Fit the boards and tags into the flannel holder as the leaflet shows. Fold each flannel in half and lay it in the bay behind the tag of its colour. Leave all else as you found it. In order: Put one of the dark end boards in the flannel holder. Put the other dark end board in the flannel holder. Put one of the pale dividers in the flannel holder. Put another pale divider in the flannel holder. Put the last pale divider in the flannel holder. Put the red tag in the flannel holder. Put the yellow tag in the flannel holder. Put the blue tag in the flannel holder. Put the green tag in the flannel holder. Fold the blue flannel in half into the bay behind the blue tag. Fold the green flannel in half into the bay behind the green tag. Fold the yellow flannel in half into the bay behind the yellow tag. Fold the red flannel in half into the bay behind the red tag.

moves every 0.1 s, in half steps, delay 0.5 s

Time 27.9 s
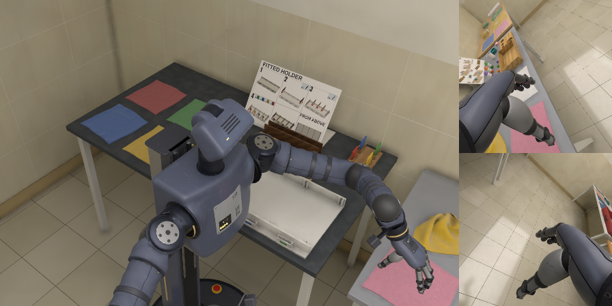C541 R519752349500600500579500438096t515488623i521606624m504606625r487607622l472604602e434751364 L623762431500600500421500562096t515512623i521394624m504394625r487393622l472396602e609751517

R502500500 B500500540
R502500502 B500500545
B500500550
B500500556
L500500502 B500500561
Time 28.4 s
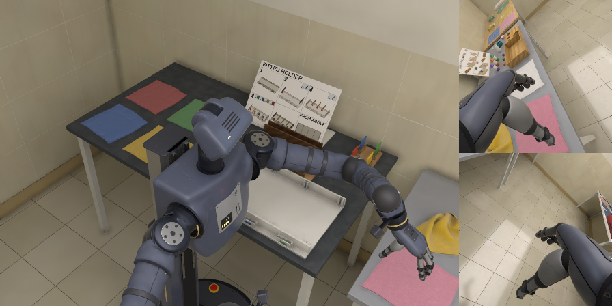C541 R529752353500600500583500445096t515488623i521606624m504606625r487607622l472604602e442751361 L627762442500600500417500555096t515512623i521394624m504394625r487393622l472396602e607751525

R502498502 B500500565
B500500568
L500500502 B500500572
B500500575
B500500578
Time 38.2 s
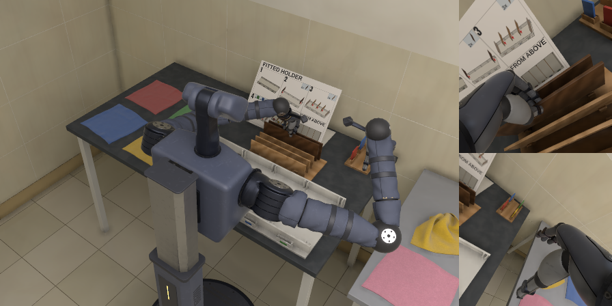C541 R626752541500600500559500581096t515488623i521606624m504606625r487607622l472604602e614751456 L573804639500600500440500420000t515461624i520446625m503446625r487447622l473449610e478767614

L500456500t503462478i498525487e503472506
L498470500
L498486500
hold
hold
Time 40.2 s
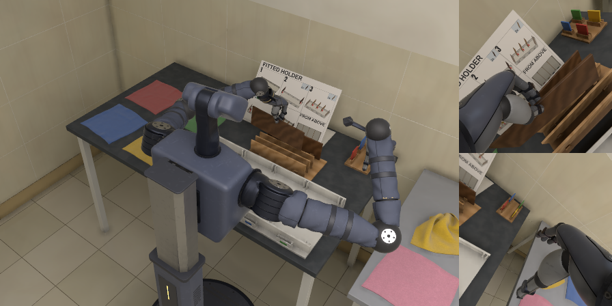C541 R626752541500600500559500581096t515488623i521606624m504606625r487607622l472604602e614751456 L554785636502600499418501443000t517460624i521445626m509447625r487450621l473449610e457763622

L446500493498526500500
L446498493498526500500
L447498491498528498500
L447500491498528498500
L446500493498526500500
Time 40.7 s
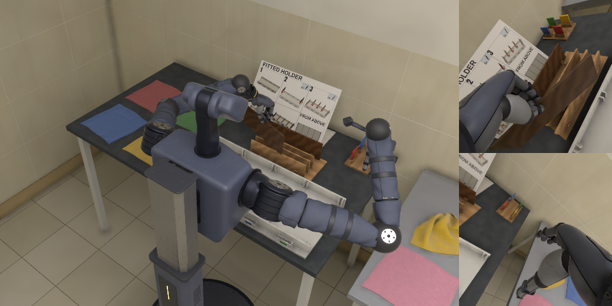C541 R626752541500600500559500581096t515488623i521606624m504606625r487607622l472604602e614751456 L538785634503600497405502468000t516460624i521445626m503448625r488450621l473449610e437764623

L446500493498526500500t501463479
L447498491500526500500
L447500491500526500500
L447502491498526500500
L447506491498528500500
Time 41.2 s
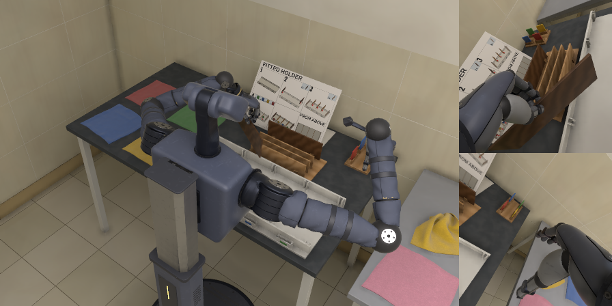C541 R626752541500600500559500581096t515488623i521606624m504606625r487607622l472604602e614751456 L525784632503600496400503491000t516460624i521445626m503448625r488450621l473449610e425763621

L448506494498528498500
L446506493498526498500
L447506491498526500500
L447506491498526500500t500463480i498525487r500503499
L446508493498526500500
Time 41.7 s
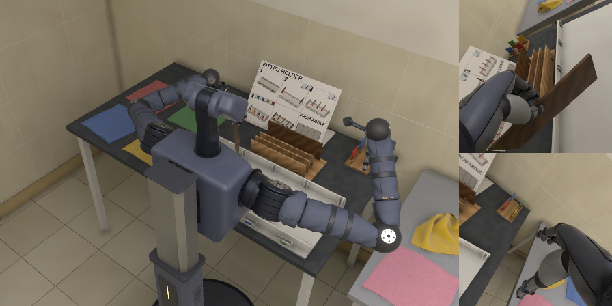C541 R626752541500600500559500581096t515488623i521606624m504606625r487607622l472604602e614751456 L508785630503600495402504519000t516460624i521445626m503448625r488450621l473449610e411761616

L447508491500526500500
L449506492500526500500
L449506492498528500500
L448506494498528500500
L450506494498524500500
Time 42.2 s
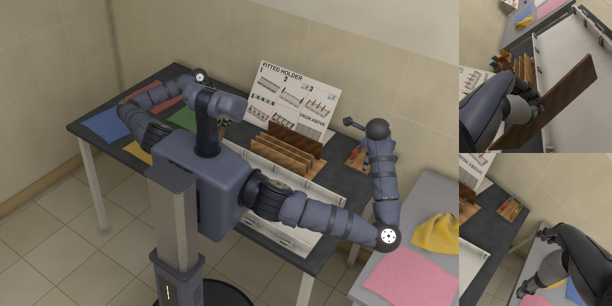C541 R626752541500600500559500581096t515488623i521606624m504606625r487607622l472604602e614751456 L493787627503600493410506543000t516460624i521445626m503448625r488450622l473449610e402759612

L457506493498522498500
L463506493500518500500
L470504496500514500500
L478502495500512500500
L484502496500508500500
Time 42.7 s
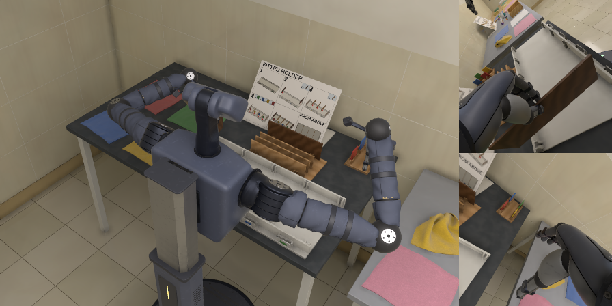C541 R626752541500600500559500581096t515488623i521606624m504606625r487607622l472604602e614751456 L479789625502600492424507565000t516461624i521445626m503448625r488450622l473449610e395756608

L492500499
hold
hold
hold
Lt499463480m502513492r501504498
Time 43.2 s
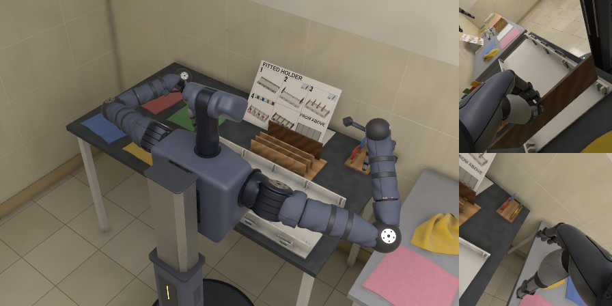C541 R626752541500600500559500581096t515488623i521606624m504606625r487607622l472604602e614751456 L470790624502600491435508575000t516461624i521445626m503448625r488450622l473449610e392754606

L500500500
L500508498
L500516498502498500500
L500520498504498499500
L499520496504498499500
L500518496
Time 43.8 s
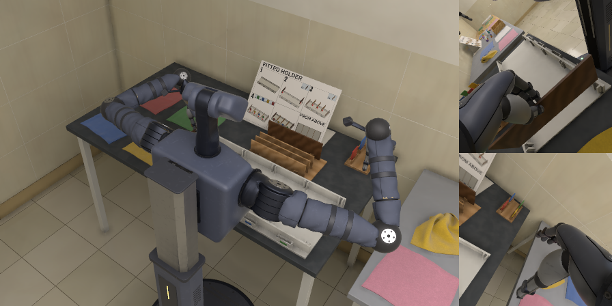C541 R626752541500600500559500581096t515488623i521606624m504606625r487607622l472604602e614751456 L469790624502600491435508576000t515461624i521445626m503448625r488450621l473449610e392754606

L500516498502498498500
L500510498
hold
hold
L500498500
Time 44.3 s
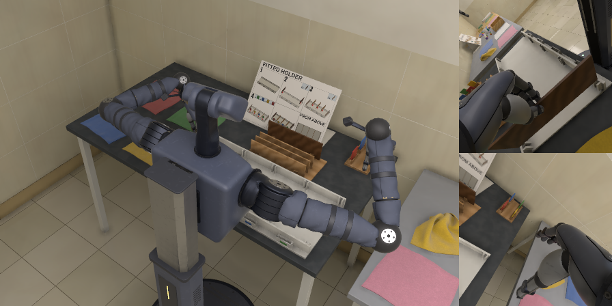C541 R626752541500600500559500581096t515488623i521606624m504606625r487607622l472604602e614751456 L469795624503600494434507575000t515461624i521445626m503448625r488451621l473449610e390754605

hold
L500502500500500502500
L500506498m502514492r500503498
L500510498
L498512500m501513493
L498512500m499511494
L500510500m498510495
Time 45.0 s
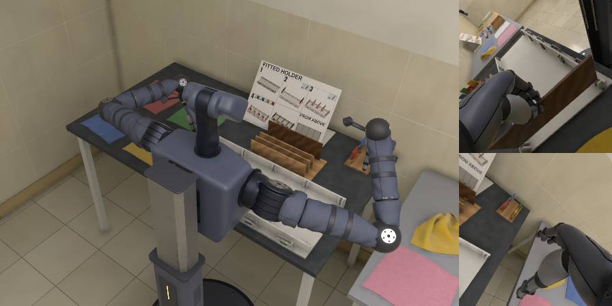C541 R626752541500600500559500581096t515488623i521606624m504606625r487607622l472604602e614751456 L470797623503600494434506575000t515461624i521445626m503448625r488451621l473449610e389754604

L500510500
L500512500
L500514498t499463480m499512493r501502499
L500512498502500500500
L500512500
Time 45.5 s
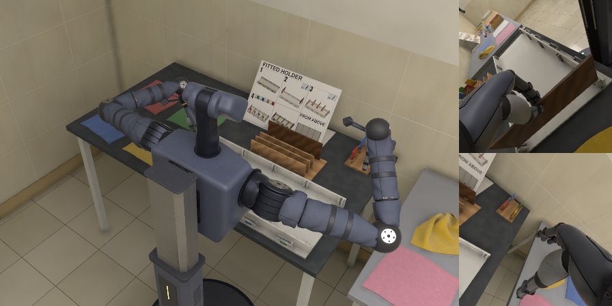C541 R626752541500600500559500581096t515488623i521606624m504606625r487607622l472604602e614751456 L469800623503600494434506574000t515461624i521445625m507448625r487451621l473449610e390754604

L498510500m501513492
L500506500
hold
hold
hold
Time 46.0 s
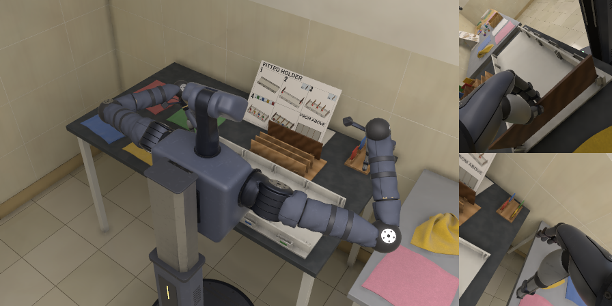C541 R626752541500600500559500581096t515488623i521606624m504606625r487607622l472604602e614751456 L470804623502600495433505574000t515461624i521445625m504448625r488450621l473449610e390755604

L500502500
L500506500
L500508500
L498508500
L498508500
L500508500
L500508500
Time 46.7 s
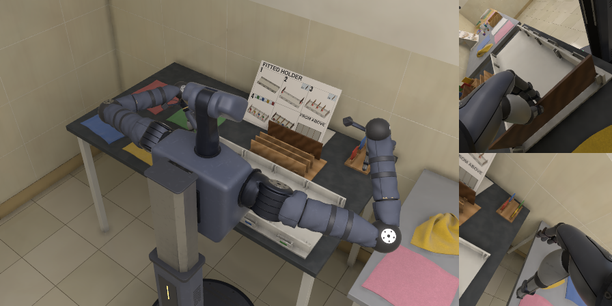C541 R626752541500600500559500581096t515488623i521606624m504606625r487607622l472604602e614751456 L470805623502600495433505574000t515461624i521445625m503448625r488450621l473449610e390756604

L500508500
L500508500
L500508500e502496502
Lt500463480i498525486m502514492r500501499
hold
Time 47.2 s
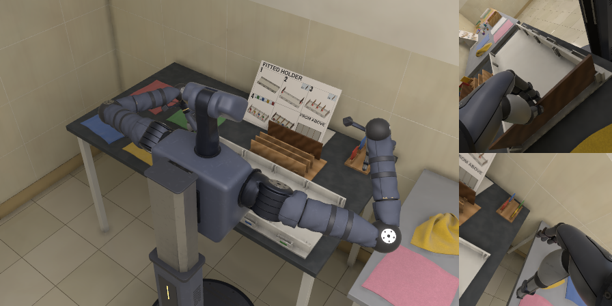C541 R626752541500600500559500581096t515488623i521606624m504606625r487607622l472604602e614751456 L469808623502600495433505574000t515461624i521445625m503448625r488450621l473449610e390756604

hold
L498504500
L498500500
L500496500
L500494500
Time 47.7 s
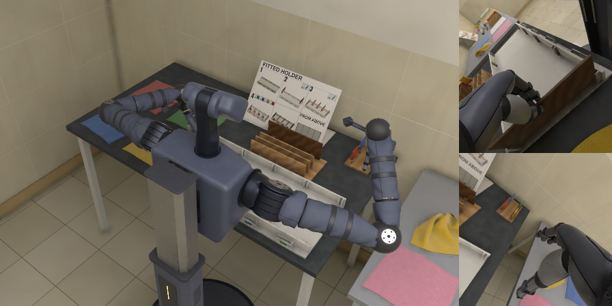C541 R626752540500600500559500581096t515488623i521606624m504606625r487607622l472604602e614751456 L470809623503600495433505574000t515461624i521445625m503448624r488450621l473449610e390756604

hold
hold
hold
L500502500m502514491r499500500
L500504500
L500506500m501513492
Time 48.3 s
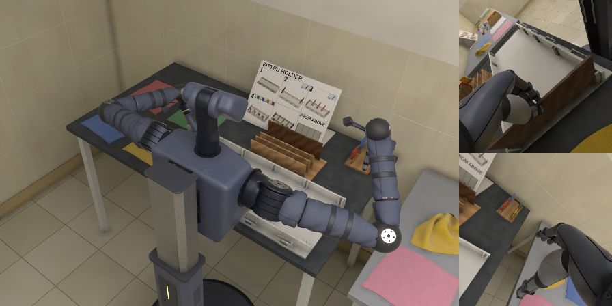C541 R626752541500600500559500581096t515488623i521606624m504606625r487607622l472604602e614751456 L469808623502600495433505574000t515461624i521445625m503448624r488450621l473449610e390756604

L500506500m500512493r501501500
L500510500m498510494r501504499
L498512500t499463480m497508496
L498514500m498510494
L498518502m501513493r501504498
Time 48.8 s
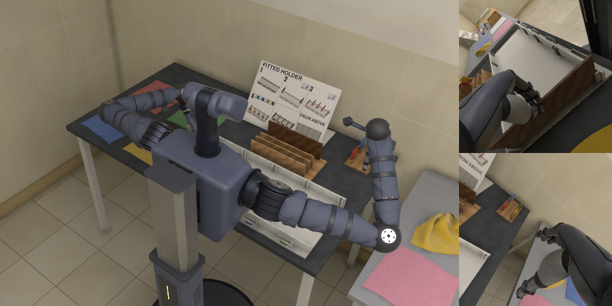C541 R626752541500600500559500581096t515488623i521606624m504606625r487607622l472604602e614751456 L470809623502600495433505574000t515461624i521445625m506448624r487450621l473449610e390756604

hold
Lt506460477i498522490m502510496
hold
hold
hold
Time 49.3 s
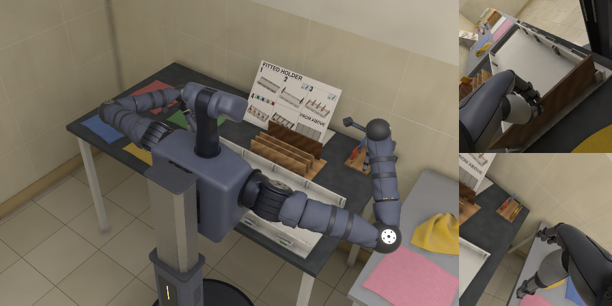C541 R626752540500600500559500581096t515488623i521606624m504606625r487607622l472604602e614751456 L470809623503600496433505574000t515461624i521445625m503448624r487451621l473449610e390756604

L498516500498500502500
hold
hold
L496512500
L496508500
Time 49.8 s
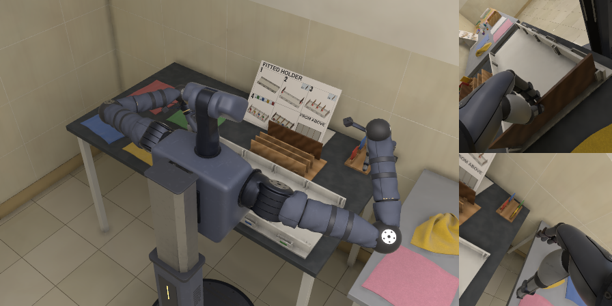C541 R626752540500600500559500581096t515488623i521606624m504606625r487607622l472604602e614751456 L470809623503600496433505574000t517460624i522444626m506447625r488450621l473449610e390756604

L498504498i498523488m499512493
L498500498
L498496500
L498492500
L500492500
hold
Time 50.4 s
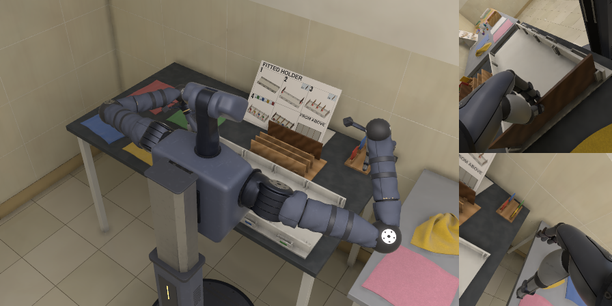C541 R626752541500600500559500581096t515488623i521606624m504606625r487607622l472604602e614751456 L470809623502600495433505574000t517460624i522444626m505447625r488450621l473449610e390756604

hold
hold
L500490500
L500480500
L498476498
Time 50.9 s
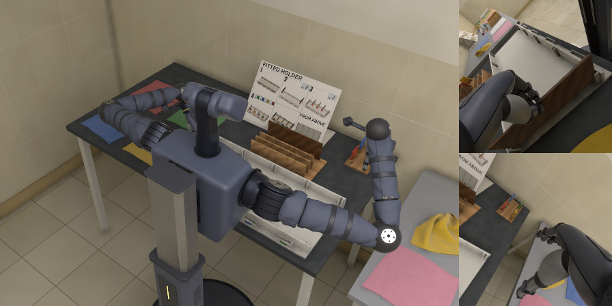C541 R626752541500600500559500581096t515488623i521606624m504606625r487607622l472604602e614751456 L469808623502600495434505575000t516460624i519444625m502448625r487450621l473449610e390756604

L498476498502500500500
L500476500
L500476500
L500478500t504462478i500523489
L500480500502498502500
L500488498
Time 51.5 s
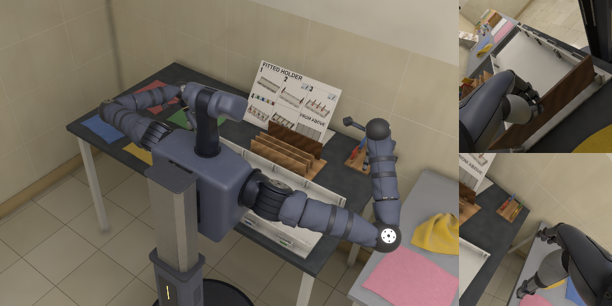C541 R626752541500600500559500581096t515488623i521606624m504606625r487607622l472604602e614751456 L469804623502600495434505575000t516460624i519444625m502448625r487450621l473449610e389754604

L500496498500500500500
hold
hold
hold
Lr500502499
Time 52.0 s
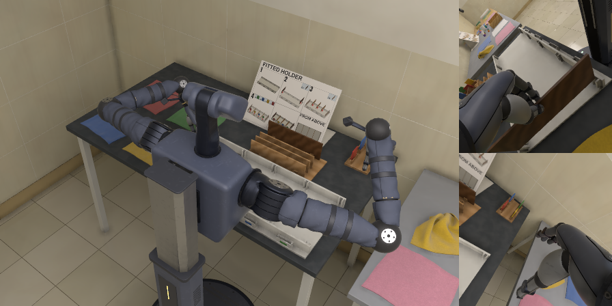C541 R626752541500600500559500581096t515488623i521606624m504606625r487607622l472604602e614751456 L469798623501600496433503574000t516460624i520444626m502448625r488451621l473449610e389753604

hold
L500500498
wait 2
L500508500
L500514500
L500516500t503462477m503512493
L498522500
L498528502
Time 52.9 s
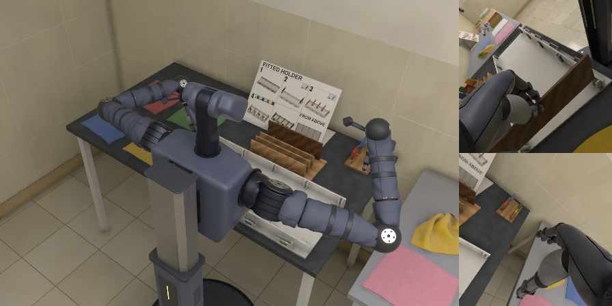C541 R626752541500600500559500581096t515488623i521606624m504606625r487607622l472604602e614751456 L469798623501600496433504574000t516460624i520444626m502448625r487451621l473449610e389753604

L498536502t505462478m504510495r501504498
L496542501
L496542501
L496540501
L494538501
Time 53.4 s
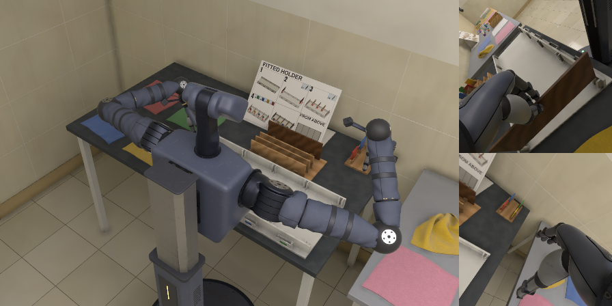C541 R626752540500600500559500581096t515488623i521606624m504606625r487607622l472604602e614750456 L470799623502600497433504574000t516459623i520443626m501448624r487450621l473449610e389753604

hold
L494526501
hold
hold
L496526501
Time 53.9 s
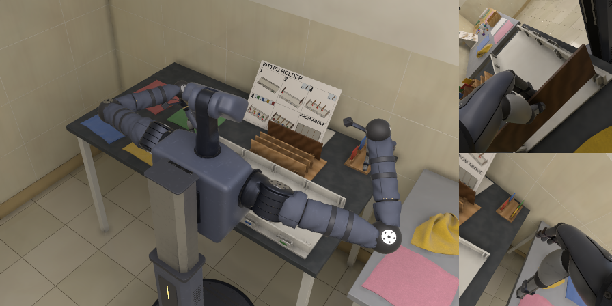C541 R626752540500600500559500581096t515488623i521606624m504606625r487607622l472604602e614751456 L470804623502600497434504575000t521458623i520443626m505447625r487450621l473449610e390755604

L496530501
hold
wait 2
L494526501
L494528501
hold
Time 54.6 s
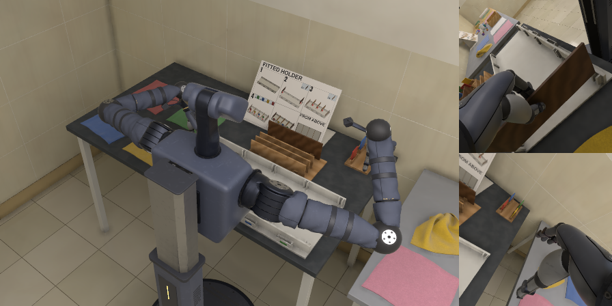C541 R626752540500600500559500581096t515488623i521606624m504606625r487607622l472604602e614751456 L470805623502600497434504575000t521458623i520443626m505447625r487450621l473449610e390755604

hold
L496530501
hold
L494528501
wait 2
L496528501
L494532501
